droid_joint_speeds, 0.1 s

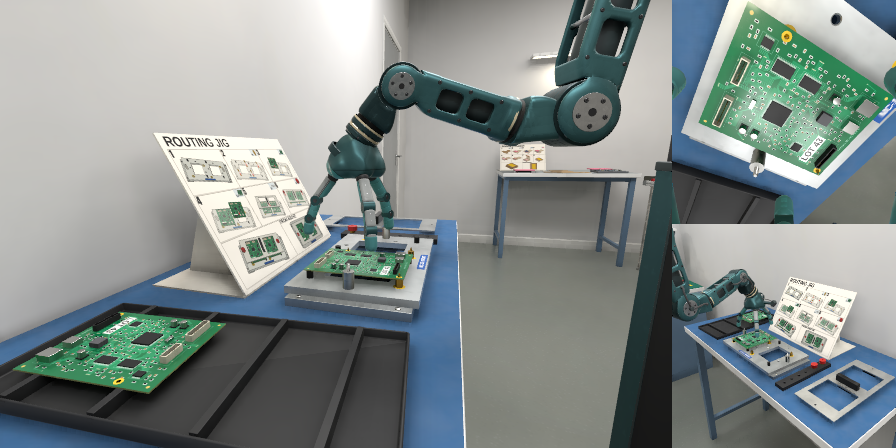R joints -6 3 105 -10 -69 -165, 462 20 96, 0 0 -100, -99 15 0, 148, tips 0 -87 151, 76 44 151, -76 44 151. Torso joints 833. Base. Camera 400 604 232, 16 -97 -21, -99 -16 -2

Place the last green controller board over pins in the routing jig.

[0.00, 0.01, 0.01, 0.00, -0.02, 0.00, 0.00, 0.000, 0.000, 0.000, 0.000, 0.000, 0.000, 0.000, 0.000, 0.000, 0.000, 0.000, 0.000, 0.00]
